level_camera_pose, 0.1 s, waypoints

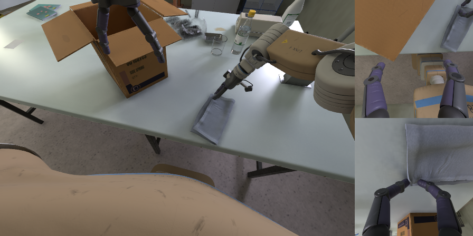R 186 477 402, -36 93 6, -49 -14 -86, 16, tips 0 -17 145, 0 16 146. L -113 193 299, 0 100 0, 97 0 -24, 126, tips 0 75 146, 0 -74 147. Head 14 60. Camera 1256, 0 87 50, 100 0 0
R546619351464593506451486414016t500500500i500500500 L472548325500600500597500476126t500500500i500500500 E500500

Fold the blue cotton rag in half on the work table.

R546619350463593505452486414017i500501500
